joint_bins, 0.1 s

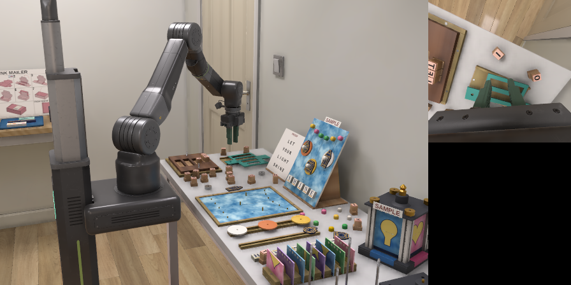R joints -42 54 68 0 58 104, 545 354 77, 0 0 -100, 88 48 0, 30. Torso joints 463. Base. Camera -217 -1478 653, 33 90 -28, 94 -35 -1

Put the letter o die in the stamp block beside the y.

130 138 107 129 141 113 70 128 128 128 128
